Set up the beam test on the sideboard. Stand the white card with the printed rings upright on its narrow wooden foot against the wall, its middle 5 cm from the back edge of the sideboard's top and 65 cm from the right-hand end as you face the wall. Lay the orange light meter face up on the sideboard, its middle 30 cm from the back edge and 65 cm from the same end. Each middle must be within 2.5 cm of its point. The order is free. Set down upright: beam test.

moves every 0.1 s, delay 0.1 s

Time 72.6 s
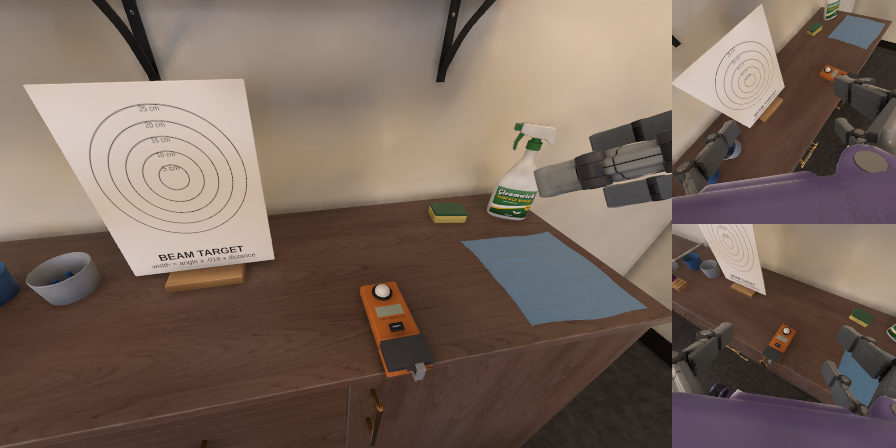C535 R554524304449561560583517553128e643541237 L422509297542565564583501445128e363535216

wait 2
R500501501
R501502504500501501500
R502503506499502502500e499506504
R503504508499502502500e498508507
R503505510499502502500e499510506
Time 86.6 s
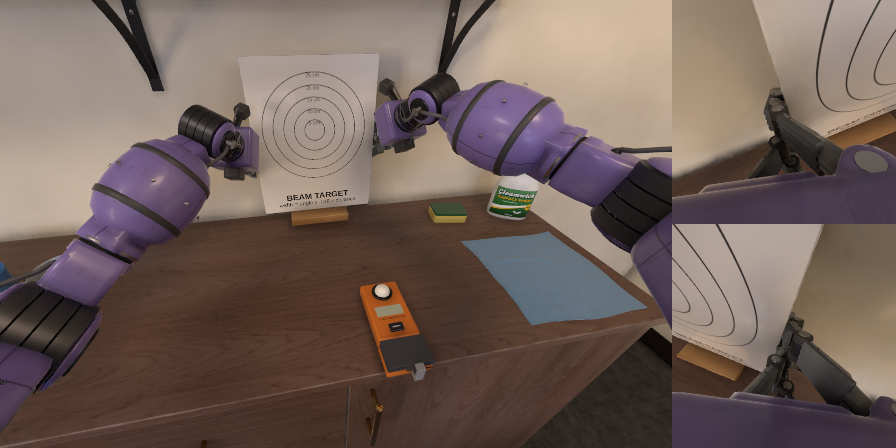C535 R527560429468556576592498539000e592539312 L451569416502556583600501497000e419567293

R493510500 L513509503
R491506498 L511506501
R490502498
R490502498 L510501500500502499500
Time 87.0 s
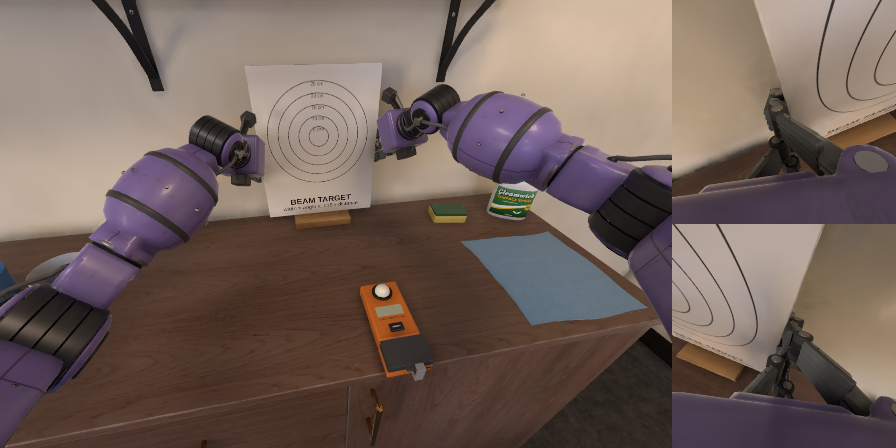C535 R528563430468556577592498539000e592541313 L452572417502556583600501497000e420568293

hold
hold
R494501498 L504502500
R500501499 L499501499
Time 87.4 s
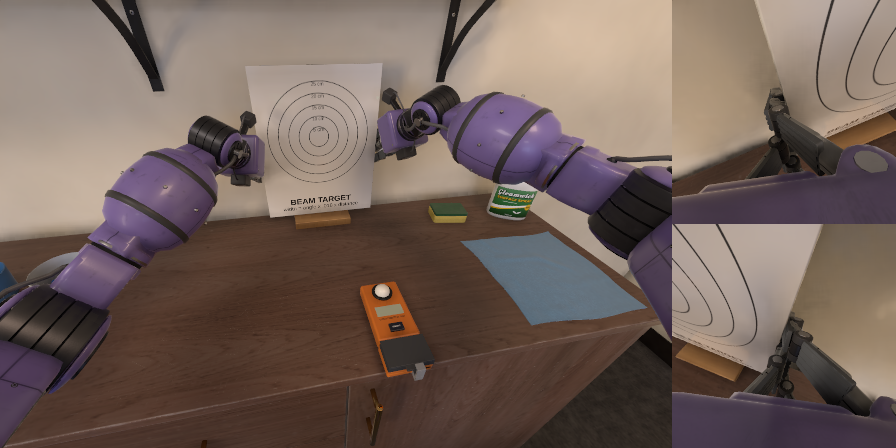C535 R528563430468556577592499539000e593541312 L452572417504556583600500495000e420568293

R507501501 L492501497
R515501503 L485501497
R517500503 L483501497
R513500502 L487500497
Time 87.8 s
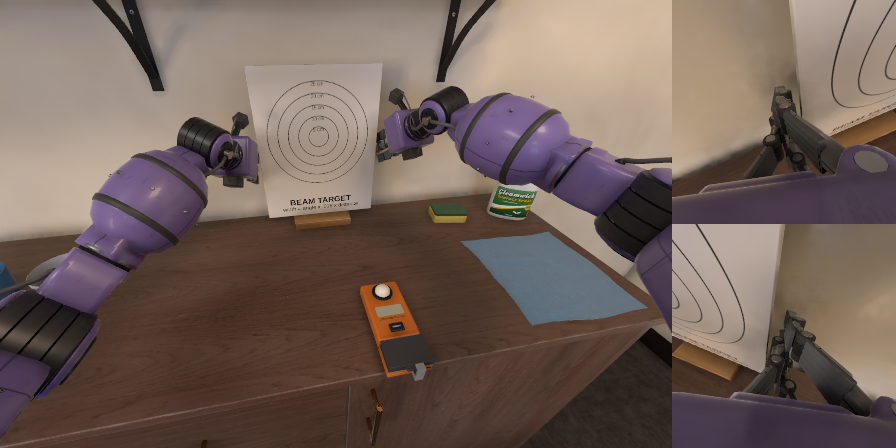C535 R533564431467556576592500540000e595541311 L447572415504556583600500495000e416569291

R507500501 L494500499
L498500500
hold
hold
hold
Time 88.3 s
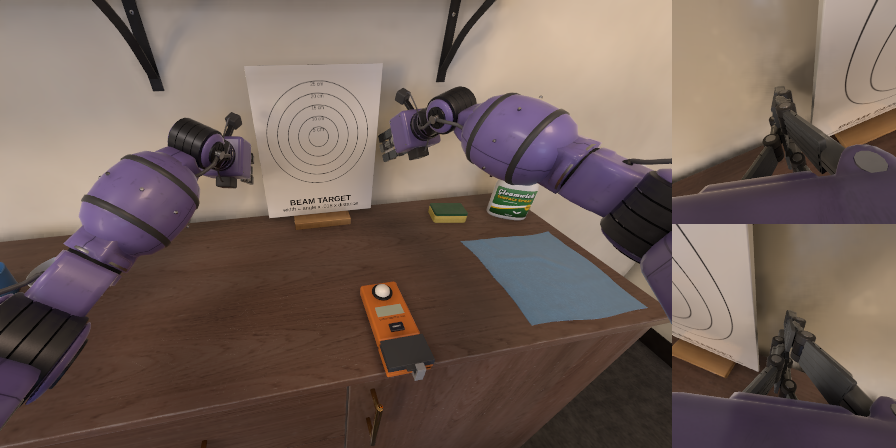C535 R535564431467556576592500540000e595541311 L445572415504556583600500495000e415569290

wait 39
R500500498 L500500495
R501500495 L501500487
R503499489 L503500476
R504499484 L506500466500500500540
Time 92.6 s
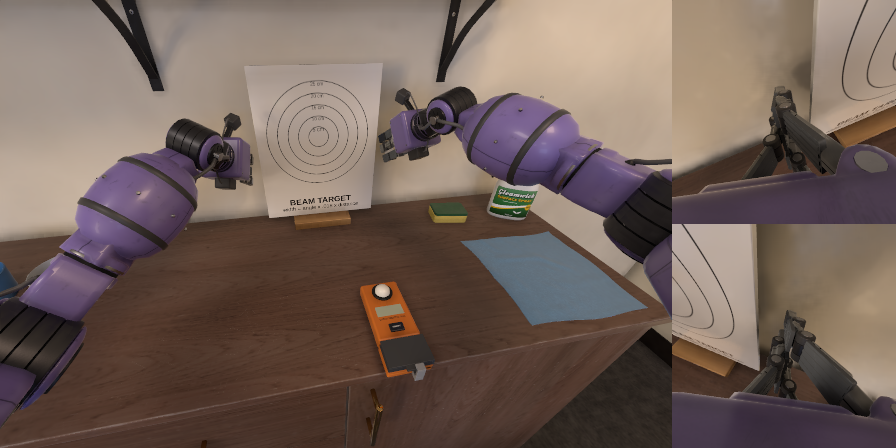C535 R535564429467556576592500540000e598541309 L446572411504556583600500495000e412571287

R505500479 L510501458500499500540
R507500474 L516503454500499499540e489520481
R511501471 L525504457499498499540e498520486
R514500470500500500540 L534506461499497498540
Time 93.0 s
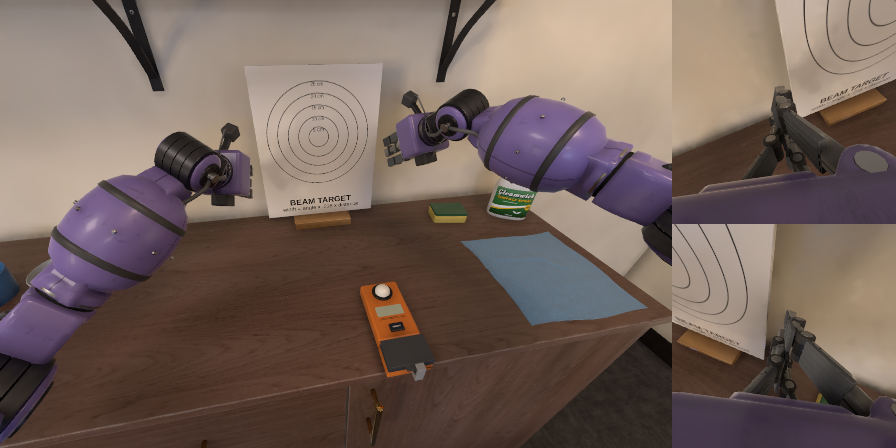C535 R539564418467555576592500540000e608539302 L453573390503555583600499497008e407580279

R519499472499500500540e525486478 L539507464499497498540
R523499475499500500540e525484475 L540508466499497498540
R527499479500499500540 L540507466499497497540e507501503
R530498482500499500540 L540506466499497497540e499486508
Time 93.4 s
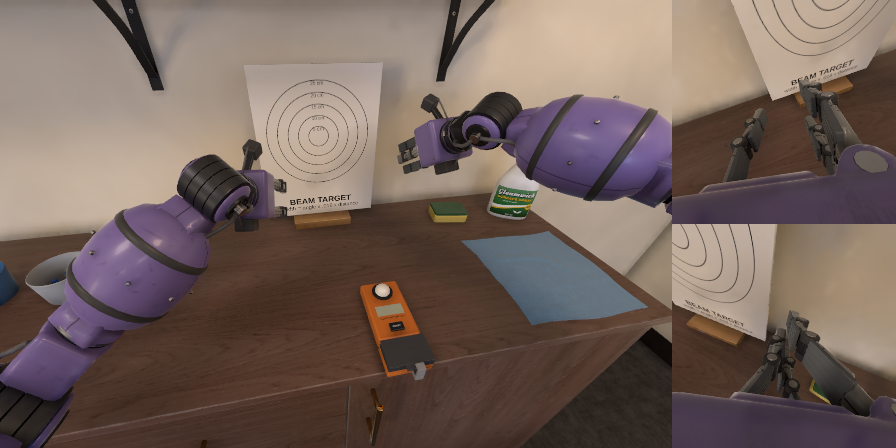C535 R547563407468555577592499539014e619533291 L468576376502556583600496501071e412585279

R531498483499500500540 L539508466499497498523e498481512
R531497484499500500540 L540507466499497498500e503478516
R531499484499500500540 L540507466499497497500e508477519
R531498484500500500540 L540507466499497497500e514476522
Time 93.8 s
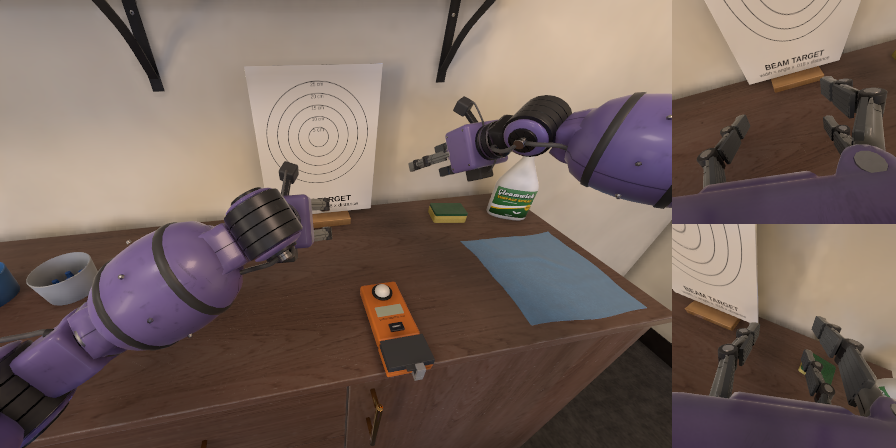C535 R560562400467556576592500539091e626525280 L485579361500556583599492506104e413576285

R528498485500499500527 L539508465498497498500e520475524
R525498487 L539507466499497498500e526474524
R521499489 L540507466499497497500e532474524
R516500492 L540507466499497497500e538473524
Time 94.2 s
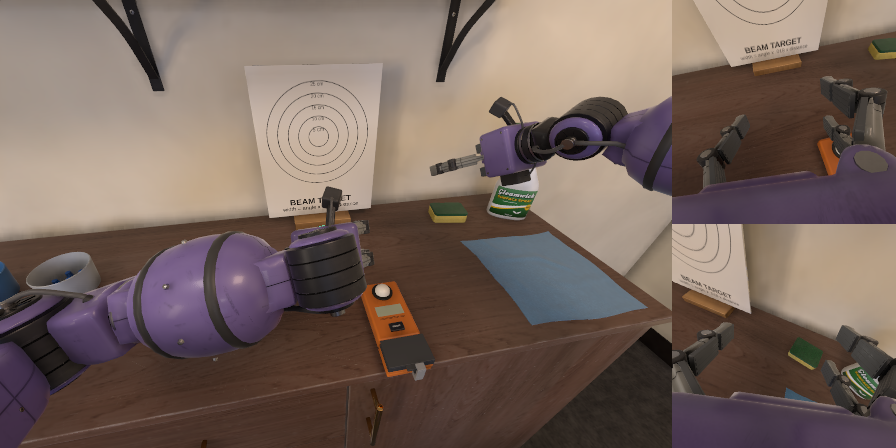C535 R573561393467555576592500540127e630517270 L505582344498556583599487511104e424566295

R510500495 L539507466498497498500e543473522
R506499497 L538506467498497498500e547474519
R503500498 L535506470499497498500e545476515
L529505474499498499500e540480510
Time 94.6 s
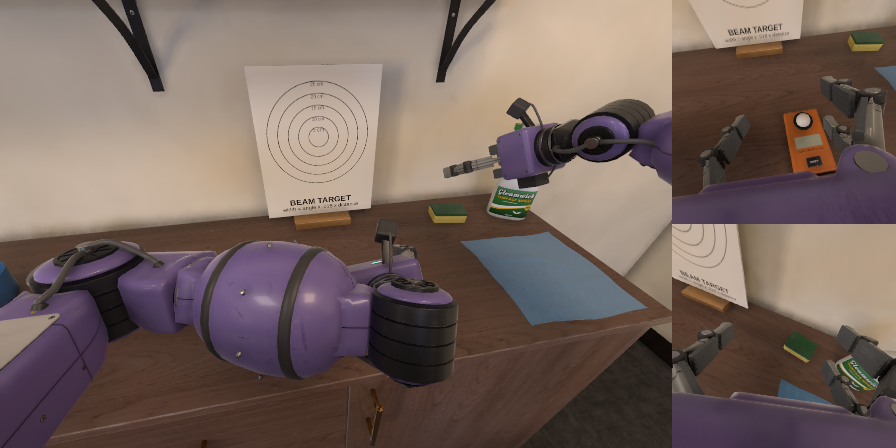C535 R576561391467556576592500540127e630515268 L521585329496556582597484516104e443554304

L520503482499499499500e529487505
L512503489e516491503
hold
L501500499
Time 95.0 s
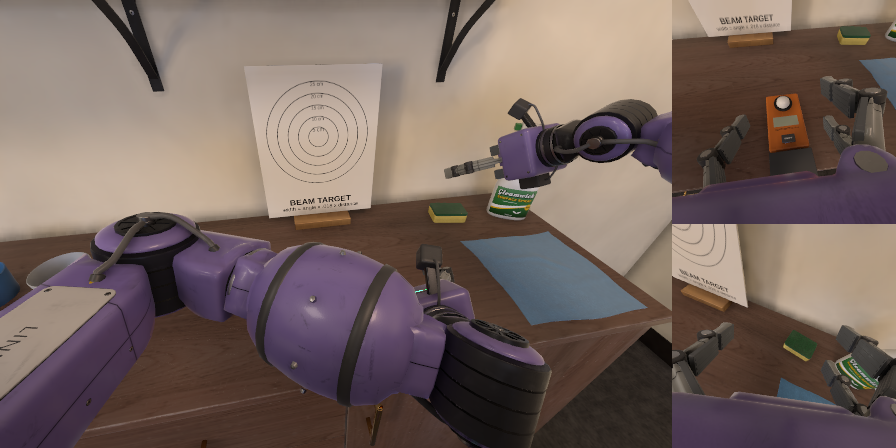C535 R576561391467556576592500540127e630515268 L527586324495557582597483517104e452550305

hold
hold
L500503501e500497500
L500508503e500495501
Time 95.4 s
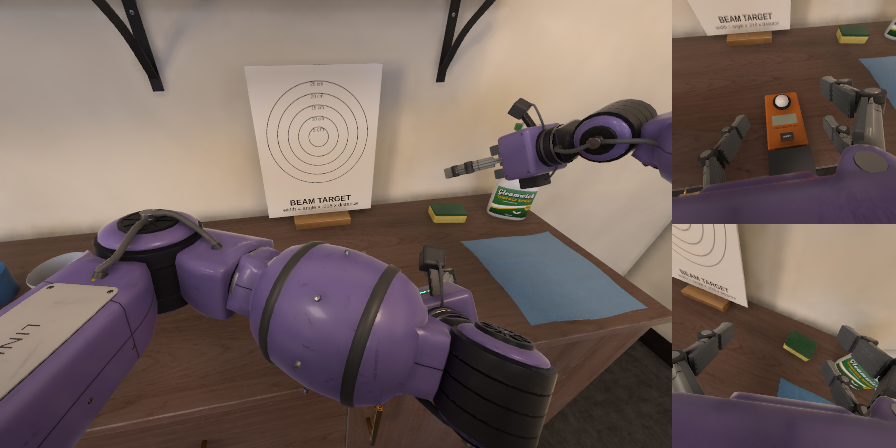C535 R576561391467556576592500540127e630515268 L527587324495557582597483517104e452550305

L499516505e500493501
L498523506500499500500e501493501
L499525507e503487502
L499526506e505485502
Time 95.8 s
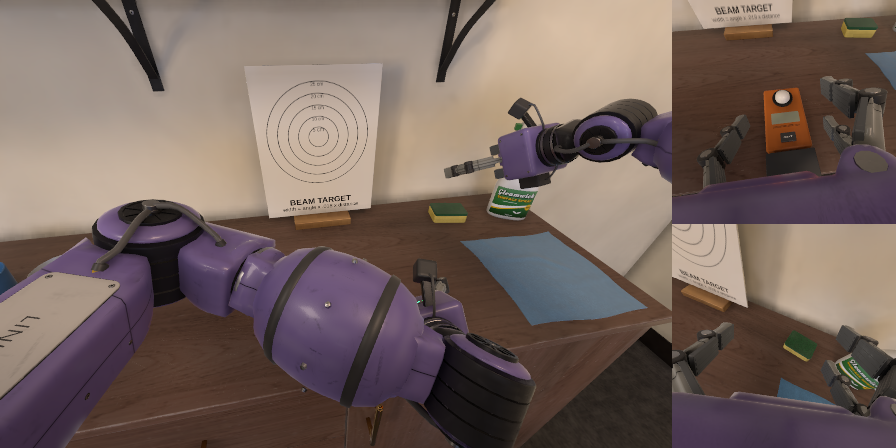C535 R576561391467556576592500540127e631515268 L527596327495557582597483518104e453546306

L499521504e505490501
L499515502e503494501
L499511501e503494501
L499508501e504495500
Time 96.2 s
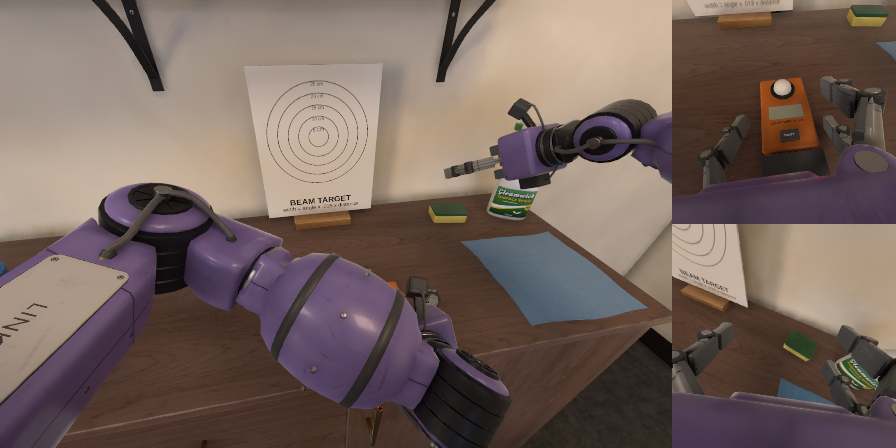C535 R576561391467556576592500540127e631515268 L527603328495557582597483518104e455542306

Le501497500
L500501500
hold
L500500500499500500462
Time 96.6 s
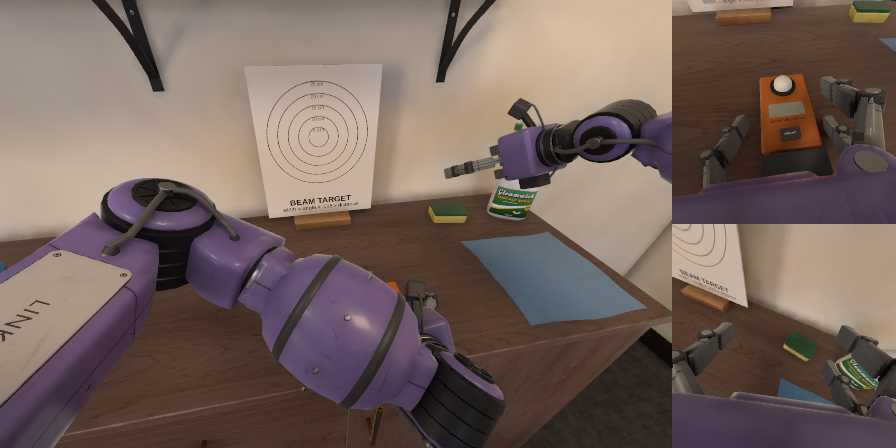C535 R576561391467556576592500540127e631515268 L527605328495557582597483518104e456542306

hold
hold
hold
hold
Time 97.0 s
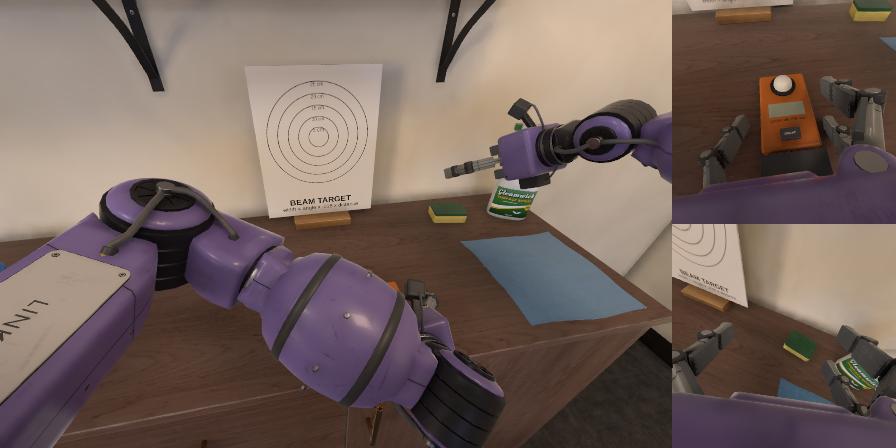C535 R576561391467556576592500540127e631515268 L527605328495558582597483518096e455542306

hold
hold
L500500500
L500499500
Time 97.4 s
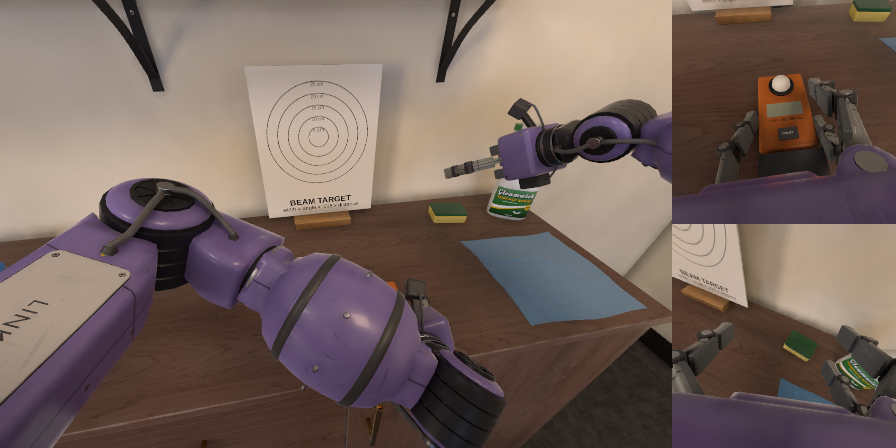C535 R576561391467556576592500540127e630515268 L527605328495558582597483518077e455542306

L500496500e501492501
L500492500e504485501
L500485500e504475501
L500480500e504471500
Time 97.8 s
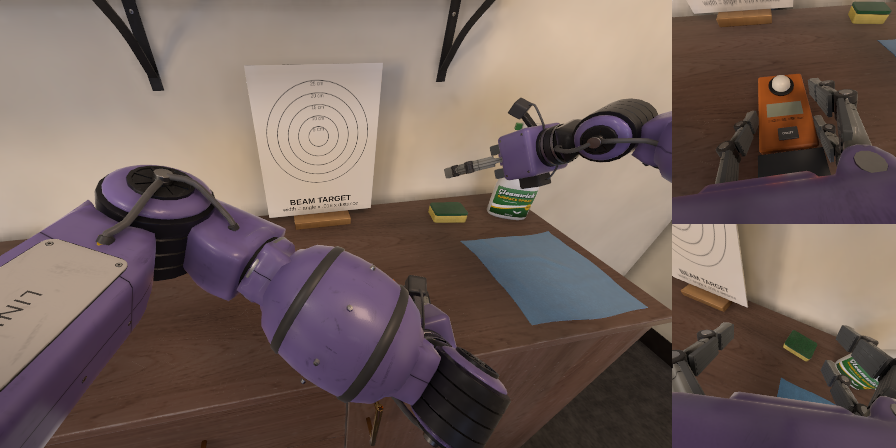C535 R576561391467556576592500540127e630515268 L526601328495557582597483518077e457535307

L500482500e504475499
L500488500e504480499
Le504489499
hold
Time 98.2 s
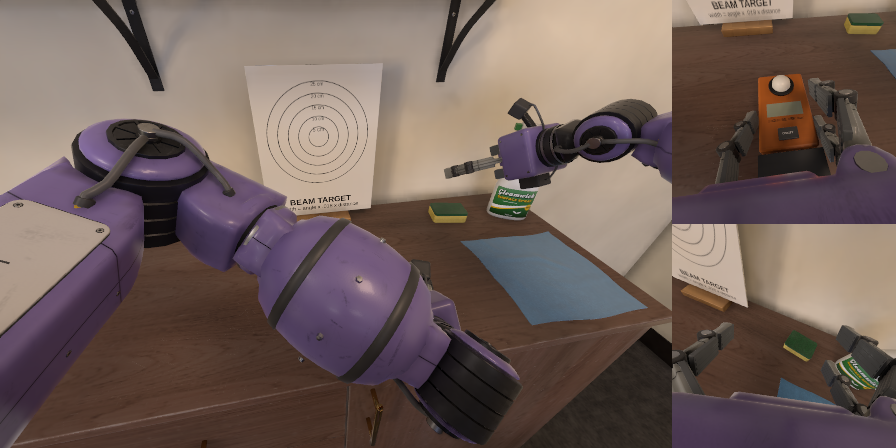C535 R576561391467556576592500540127e630515268 L526596328495558582597483518077e458526306

L500499500
R500500500
hold
L497500503
L493500509
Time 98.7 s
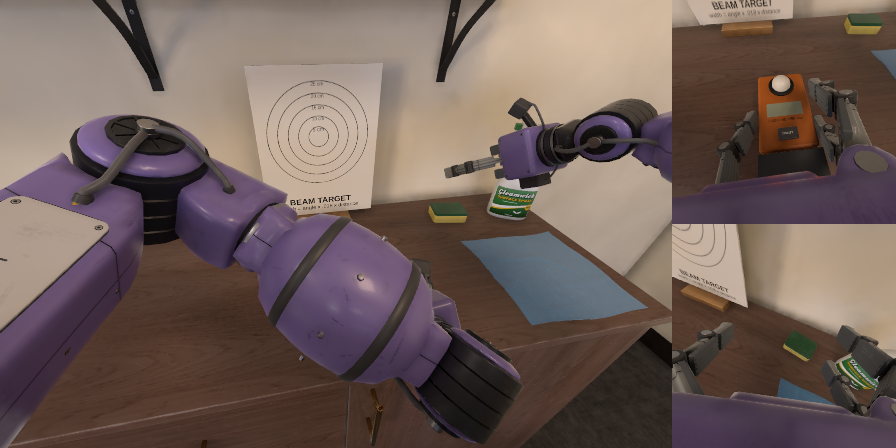C535 R576561391467556576592500540127e630515268 L526596328495558582597483518077e457526306

L486499517
L480499525
L475500532e470492497
L471500537e466492496
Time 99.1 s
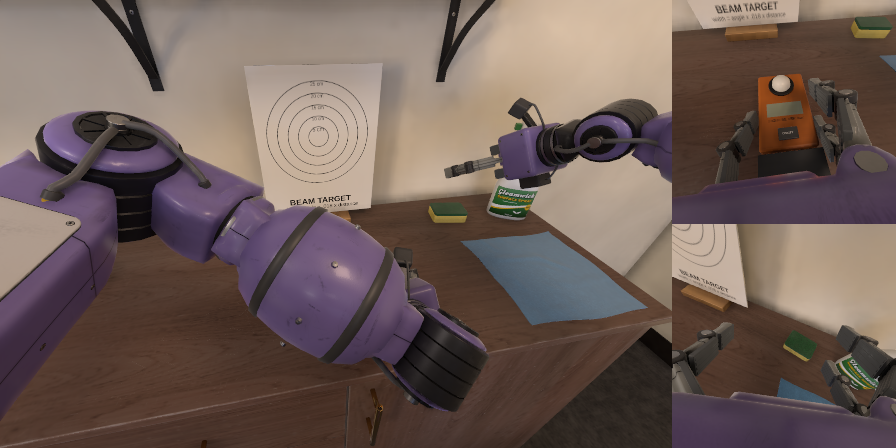C535 R576561391467556576592500540127e631515268 L518596339495558582597483518077e447525306

L470499538500500499500e465493494
L470500536e468495493
L476503530e479499495
L481514521e485508497
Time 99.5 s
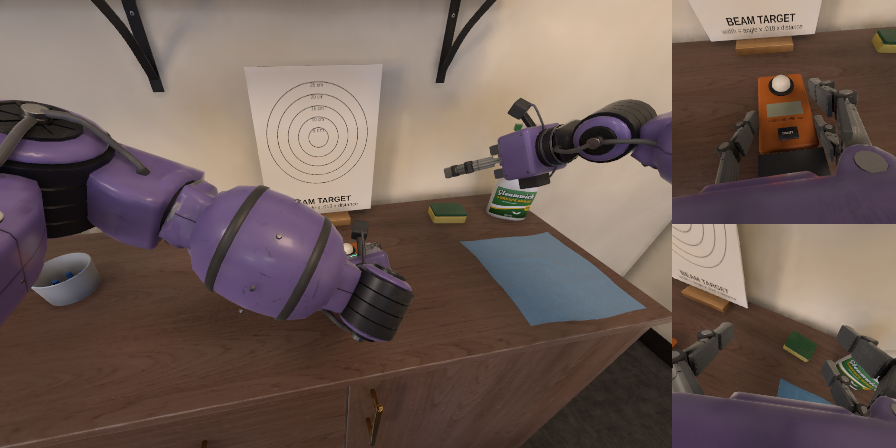C535 R576561392467556576592500540127e631516268 L507597354495558582597483518077e434523304

L489516514e492510499
L494514509e497508500
L497516501e499512501
L500508501e502506501
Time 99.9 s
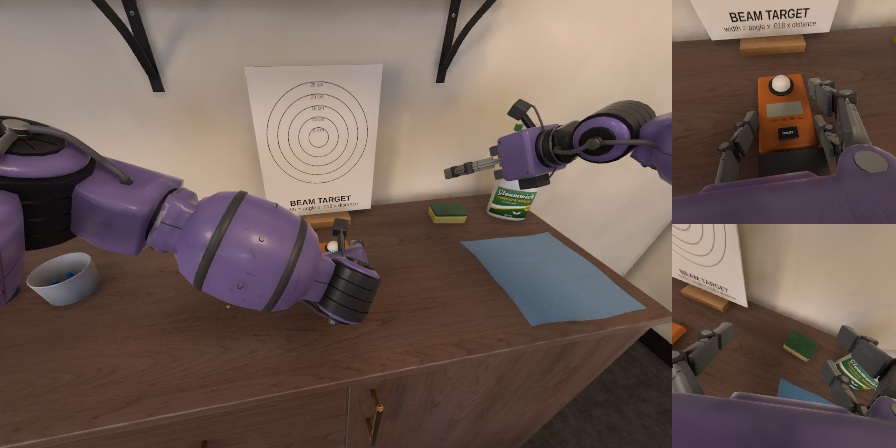C535 R576561391467556576592500540127e631515268 L502603359495558582597483518077e432527303

hold
hold
hold
hold
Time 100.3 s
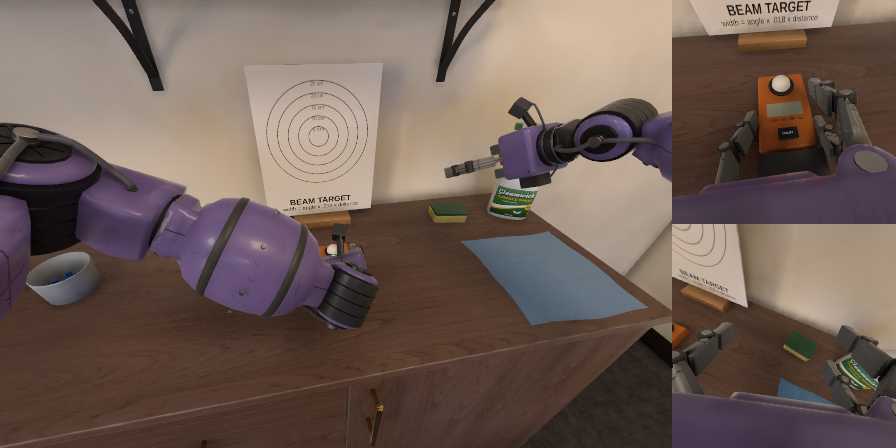C535 R577561391467556576592500540127e630515268 L502604359495557582597483518077e432527303

L500501499500500500526
hold
hold
L500500500
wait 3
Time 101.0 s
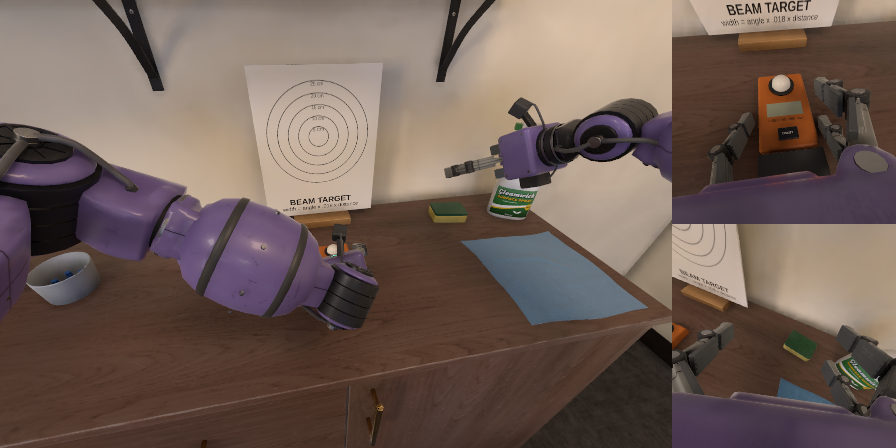C535 R576561391467556576592500540127e631515268 L502604359495558582597483518104e432527303

hold
L500498500
L500494499
L500486498
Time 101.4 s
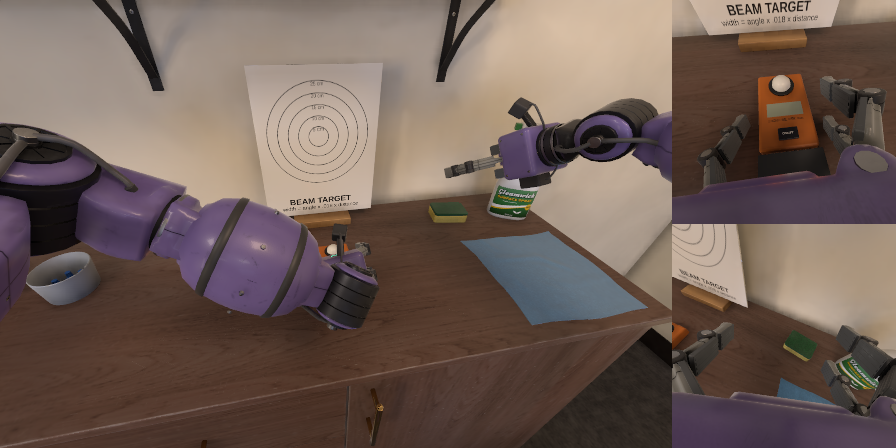C535 R576561391467556576592500540127e630515268 L502603359495557582597483518104e432527303

L501477496
L502470492e498479497
Re500499500 L502466487e498474496
Re500496500 L503465484e498475495
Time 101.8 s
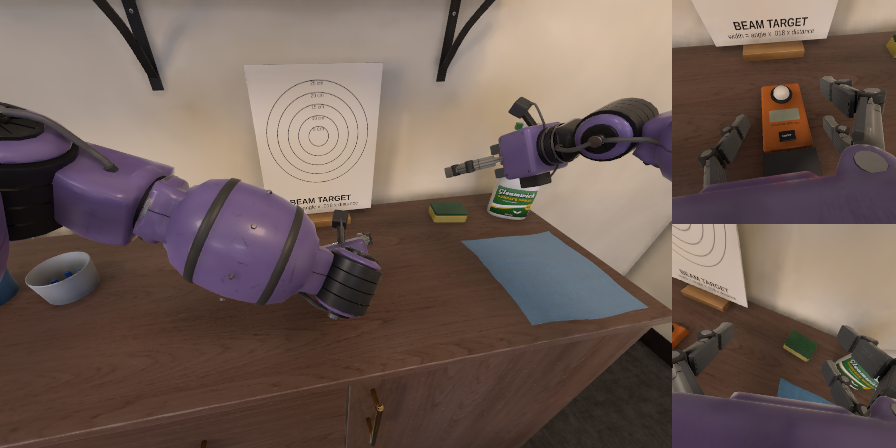C535 R577561391467556576592500540127e630515267 L503590355495558582597483518104e430518302

L503468485e498477495
L502480487e501487497
L502485493e502491498
L501492496e502495499
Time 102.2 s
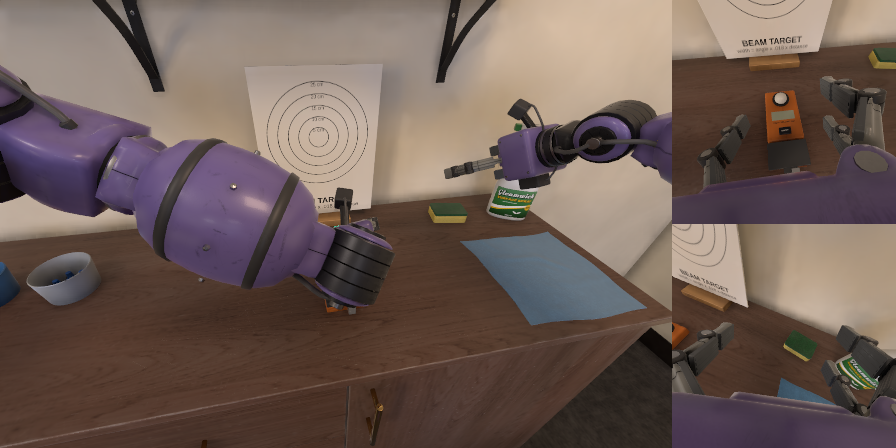C535 R576562391467556576592500540127e630515268 L504581350495557582597483518104e430512300

hold
hold
hold
hold
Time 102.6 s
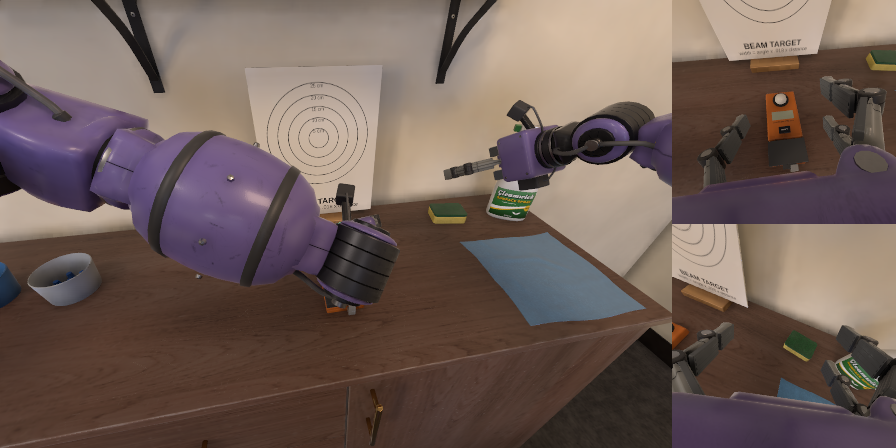C535 R576562391467556576592500540127e630515268 L504581350495557582597483518104e430511300

hold
hold
hold
hold
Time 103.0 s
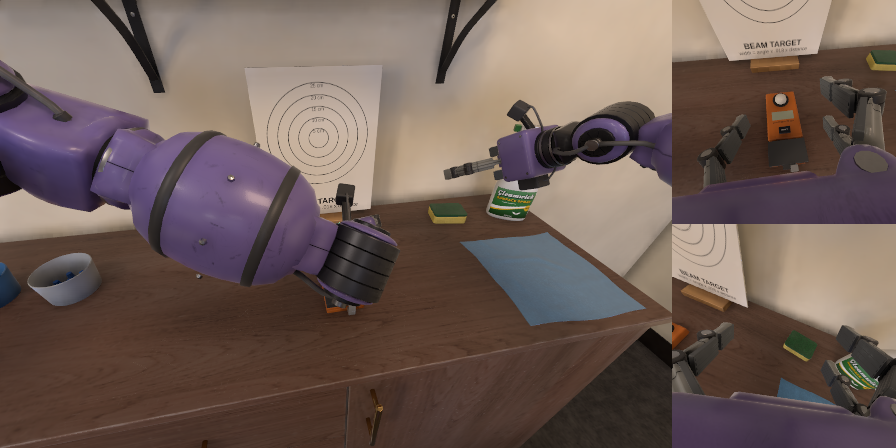C535 R576562391467556576592500540127e630515268 L504581350495557582597483518104e430511300

hold
hold
hold
hold
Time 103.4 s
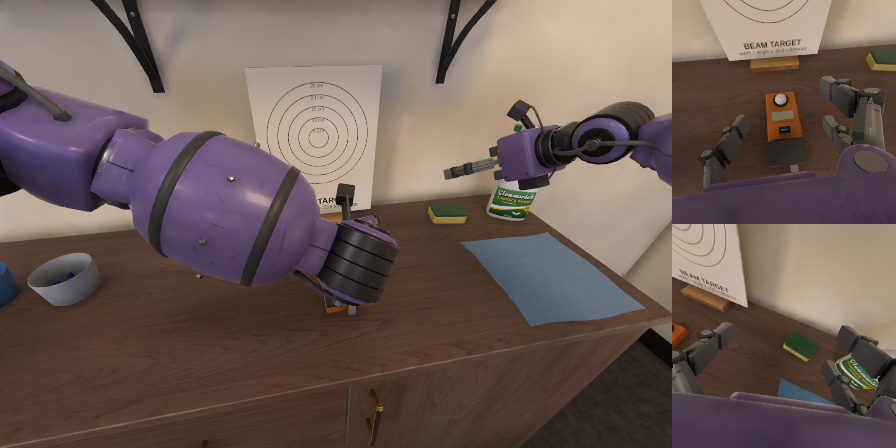C535 R576562391467556576592500540127e630515268 L504581350495557582597483518104e430511300

done
